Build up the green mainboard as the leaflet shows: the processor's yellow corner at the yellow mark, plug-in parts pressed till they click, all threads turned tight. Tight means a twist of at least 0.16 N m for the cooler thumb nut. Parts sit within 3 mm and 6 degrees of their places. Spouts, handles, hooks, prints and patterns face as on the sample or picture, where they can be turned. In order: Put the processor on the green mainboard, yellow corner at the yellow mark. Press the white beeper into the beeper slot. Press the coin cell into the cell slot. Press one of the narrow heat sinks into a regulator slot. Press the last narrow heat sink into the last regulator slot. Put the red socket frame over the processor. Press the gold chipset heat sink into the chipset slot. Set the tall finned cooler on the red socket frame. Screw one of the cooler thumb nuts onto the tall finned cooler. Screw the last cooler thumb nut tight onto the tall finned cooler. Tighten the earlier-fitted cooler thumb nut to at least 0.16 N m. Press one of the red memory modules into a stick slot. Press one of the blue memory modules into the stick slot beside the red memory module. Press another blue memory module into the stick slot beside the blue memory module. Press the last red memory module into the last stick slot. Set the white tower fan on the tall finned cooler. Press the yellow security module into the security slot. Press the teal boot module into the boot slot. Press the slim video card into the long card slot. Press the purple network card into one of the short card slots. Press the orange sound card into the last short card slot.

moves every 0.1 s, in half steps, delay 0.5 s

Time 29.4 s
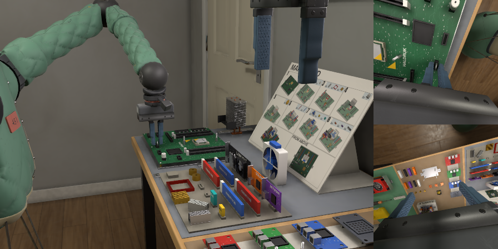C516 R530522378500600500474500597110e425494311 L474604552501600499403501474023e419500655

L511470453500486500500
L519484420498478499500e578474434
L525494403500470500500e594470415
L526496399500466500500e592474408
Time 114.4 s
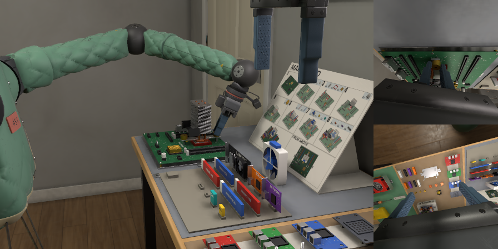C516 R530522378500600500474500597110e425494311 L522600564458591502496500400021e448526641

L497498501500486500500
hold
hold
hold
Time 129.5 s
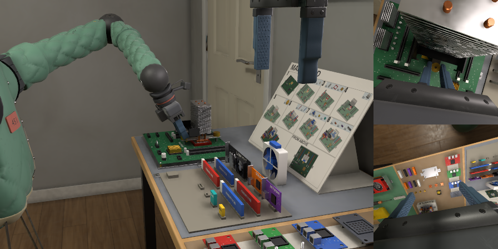C516 R530522378500600500474500597110e425494311 L497600557540591514532500405021e422517659

L498498499500514500500e498500499
L498498499500514500500
L498498499500514500500
L498498499500522500500
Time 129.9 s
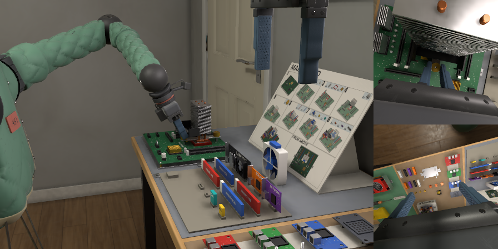C516 R530522378500600500474500597110e425494311 L497600557541590510524500403021e421517660

L498498499500530500500
L498498499500526500500
L498498499500518500500
L498498499500514500500e498498499
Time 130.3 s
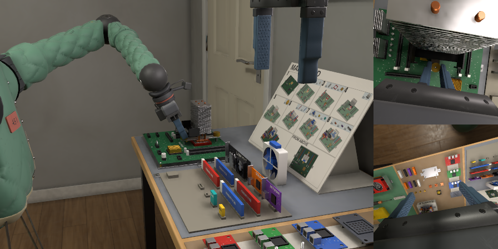C516 R530522378500600500474500597110e425494311 L497600557542591507517500401021e419517661

L498498499500514500500
L498498499500514500500
L498498499500512500500
L498498499501510498500
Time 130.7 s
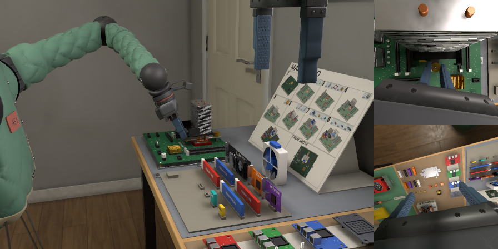C516 R530522378500600500474500597110e425494311 L497600557542591500500500400021e415519664

hold
hold
L498498499500502500512
hold
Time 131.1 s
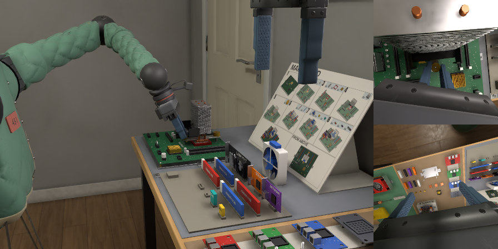C516 R530522377500600500474500597110e425494311 L497600557542591497492500400021e413518664

hold
hold
L497494501
L490476499501504498500
L475460494501510498500
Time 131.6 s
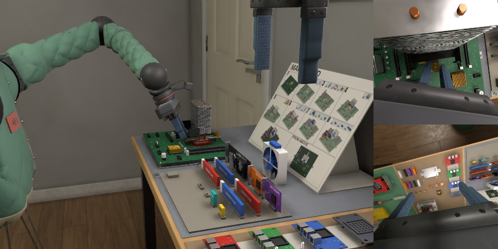C516 R530522378500600500474500597110e425494311 L497600557542591496490500401021e413519665

L444464484499520496500e466490514
L421480471497530495500e460498519
L437492448498536493500
L470498430498538493500
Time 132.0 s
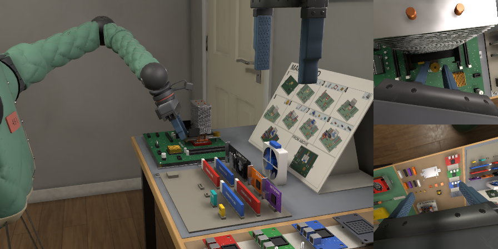C516 R530522377500600500474500597110e425494311 L497600556542591495489500401033e413519665

L505500420497538495500e562498469
L525498422495538494500e563494467
L532498424495538494500e562496469
L534498431495538494500e561504467
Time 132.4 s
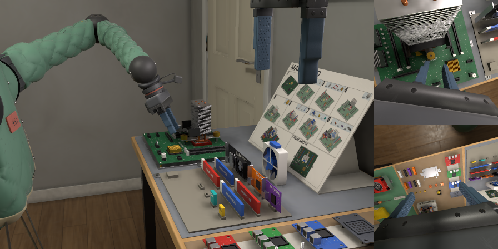C516 R530522378500600500474500597110e425494311 L487594553544589489476500403033e406517667

L536496434494538494500e560508464
L540496435494538494500e557506466
L542496436494538494500e558506464
L542496434494538494500e558508462
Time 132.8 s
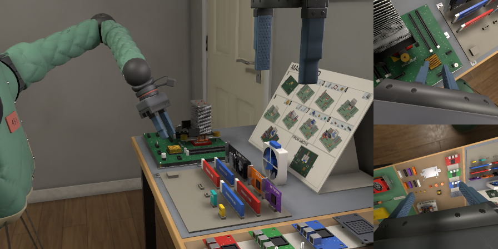C516 R530522377500600500474500597110e426494312 L486594537543587476450500413033e415516663

L543496432493538496500
L544498428493540496500
L547496425493538496500
L550498423493536496500e575538442
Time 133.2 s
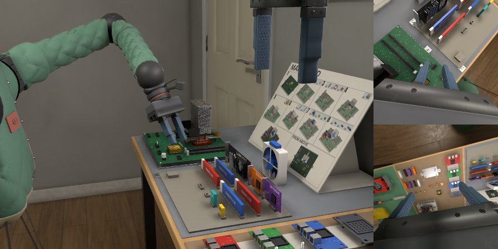C516 R530522378500600500474500597110e425494312 L494594523537585462429500430033e426516656

L542504434494530498500e564536449
L530510453494522498500
L514506477
hold
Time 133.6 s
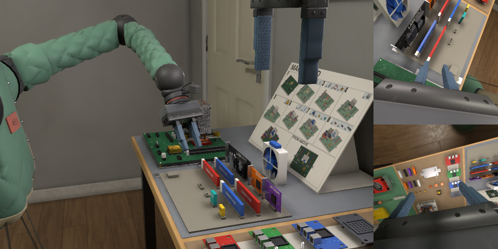C516 R530522377500600500474500597110e425494312 L504594508527582449412500453033e439518648

hold
hold
L499512502500500500488
L499528502500502500500
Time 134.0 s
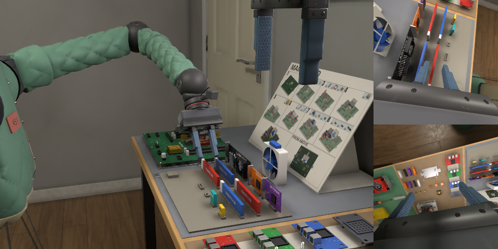C516 R530522377500600500474500597110e425494312 L513595494516579441404500473033e451525638

L497532501
L497528503
L497524503
L497520501
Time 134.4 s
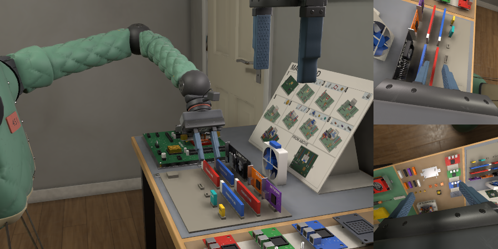C516 R530521378500600500474500597110e425494311 L513595493516579440403500474033e452526638

L496510501
hold
L497498501
hold
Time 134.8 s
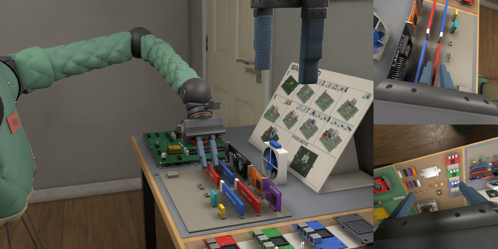C516 R530522378500600500474500597110e425494311 L514601493515579440403500475021e453530637

L497498501500500500480
hold
hold
hold
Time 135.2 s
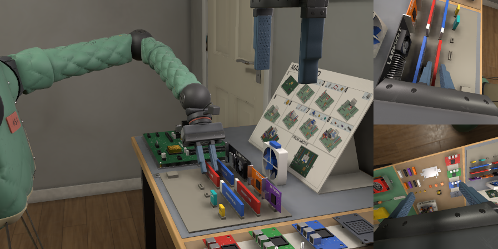C516 R530522378500600500474500597110e425494311 L514605493515579440403500475021e453531637

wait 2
L497492501
L497470501
L497440503e496474499
L497412510501498498500
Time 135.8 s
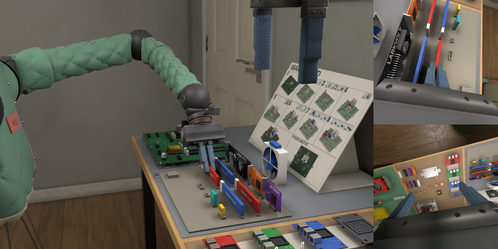C516 R530522378500600500474500597110e425494311 L514605493516579440403500475006e453531637

L496394518501492498500
L496392532500482500500
L494396544499470502500e455432521
L494404559500464500500e443428528
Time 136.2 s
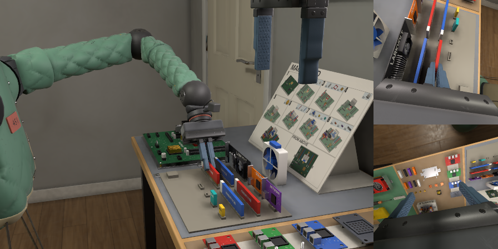C516 R530522378500600500474500597110e425494311 L514601493515579440403500475006e453530638

L493418567500462500500e440438529
L493432575500460500500
L493442580500460500500
L492456579500460500500
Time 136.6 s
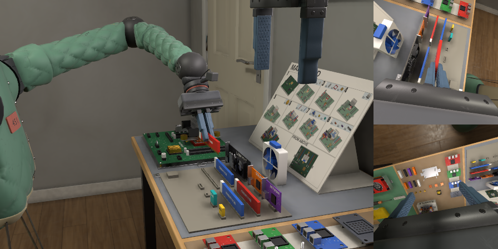C516 R530522377500600500474500597110e425494311 L513580498521579442406500466006e447519641

L491462581500460500500e441474527
L491468581500462500500e442474524
L490472583500462500500
L490478585502460501500
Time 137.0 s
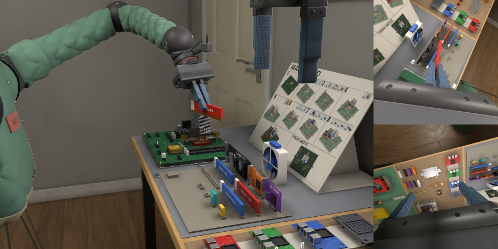C516 R530521378500600500474500597110e425494311 L512564512536579450419500441006e432505648

L490482585502460501500
L488488584501462498500e453498521
L487494586500462500500e453502521
L487498588500460500500e458506520
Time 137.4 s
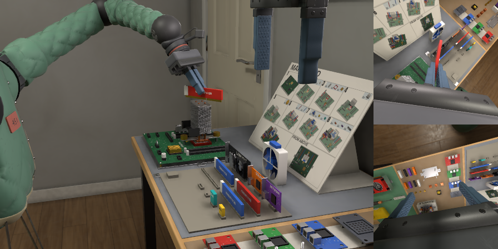C516 R530522378500600500474500597110e425494311 L511557529549579462439500421006e418499655

L487508588500460500500e465514518
L488520591500460500500e466518521
L487534588502462501500e473524519
L485552586502460501500e482530517
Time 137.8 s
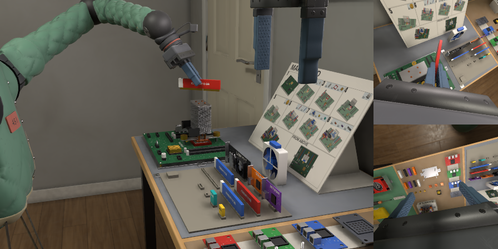C516 R530522378500600500474500597110e425494311 L509554547558578477464500407006e406498661

L486568575500460500500e494532513
L490588564500462500500e510536509
L491598549500468500500e524540503
L493604534500480500500e529544503
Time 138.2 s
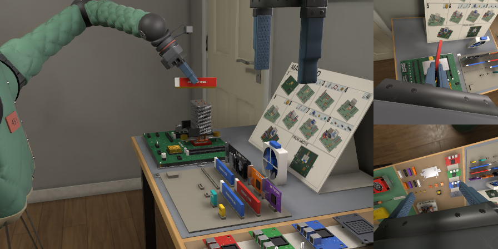C516 R530522378500600500474500597110e425494311 L507557566561579494492499400006e395500666

L494602519500492500500e526544504
L494582511e523536501
L496558505
L497528501
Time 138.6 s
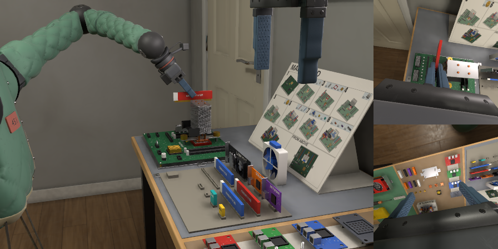C516 R530522378500600500474500597110e425494311 L505573580560579512519500402006e392507670

hold
hold
hold
L497508501
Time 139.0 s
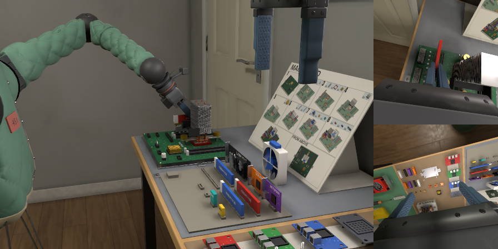C516 R530522378500600500474500597110e425494311 L504593584559579516526500403006e395516671

L497518501
L497520501
L497518501
L499518502
L502520501e519506493
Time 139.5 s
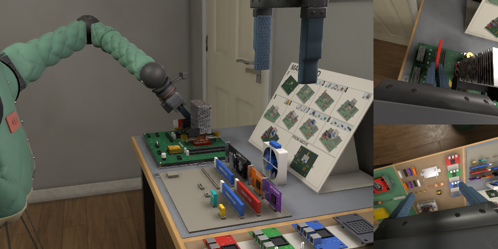C516 R530522377500600500474500597110e425494311 L504595584559579515525500403006e396518671

L506526502e524506491
L509536505
L509540505500500500500
L509536505
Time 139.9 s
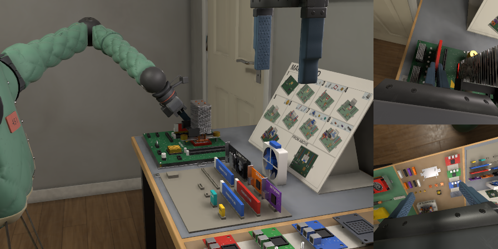C516 R530522378500600500474500597110e425494311 L504600584559579515525500403006e398520671

L505524504
L501510503
L499504502
L500500500
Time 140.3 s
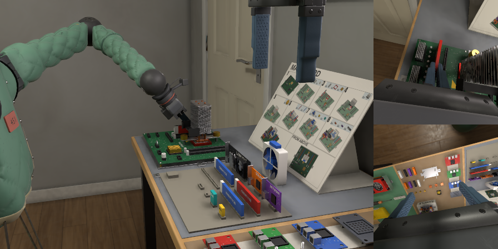C516 R529521377500600500474500597110e426494312 L504601584560578516526500403006e399520671

L500498500
hold
hold
hold
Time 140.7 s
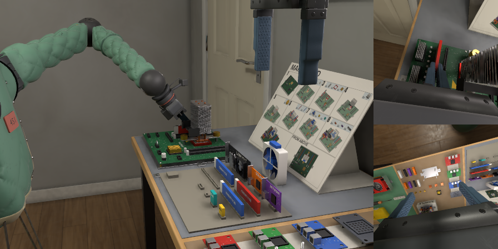C516 R530522378500600500474500597110e426493312 L504601584560578516526500403006e398521671

L497498501500500500500
hold
hold
hold
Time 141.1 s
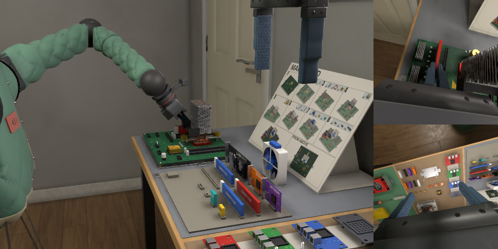C516 R530522378500600500474500597110e426494312 L504601584560578516526500403006e398521671

L497498501500500500514
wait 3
L497496501
L496476499
L494448498499502502500
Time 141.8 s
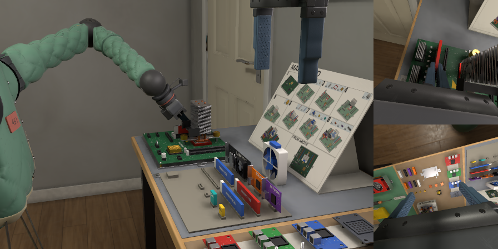C516 R530522377500600500474500597110e425494311 L504601584560578516526500403007e398521671

L471432491499514502500e462478509
L441430481500526500500e434482517
L430442463501534498500e439490514
L440460443500536500500e471492505
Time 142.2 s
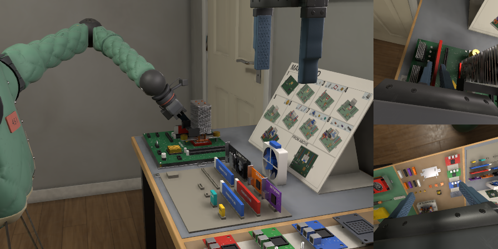C516 R530522378500600500474500597110e425494311 L504601584560578516526500403020e398521671

L470476423499538502500e512484495
L500484414500540500500e546474481
L520490410500540500500e564474476
L527490414500540500500e567474473
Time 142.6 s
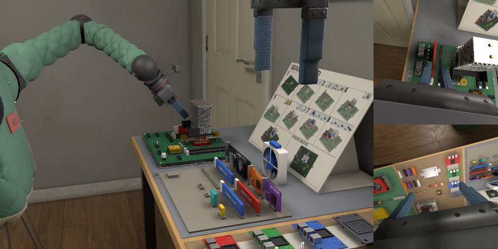C516 R530522378500600500474500597110e425494311 L496587581561579509513500401020e389517673

L528490419498540499500e566478471
L529490423498540499500e567480467
L530492426498540499500e567484467
L532492426500540500500e568484465
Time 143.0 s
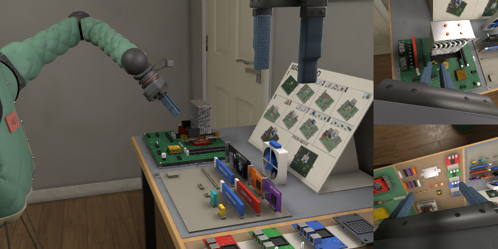C516 R530522377500600500474500597110e426494312 L492583565561579492485501401020e389514673

L534492425500540500500e571484462
L532492426498540499500e570488457
L532492426498540499500e570492457
L532494426500540500500e572498458
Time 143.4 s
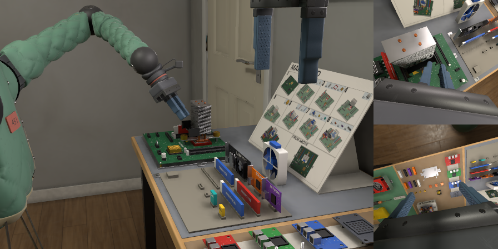C516 R530522378500600500474500597110e426494312 L498581548556579475458501409020e402508667

L533494424500540500500e578508453
L534496420498540499500e583522451
L537504415498540499500e590536447
L538514413500540500500e593548444
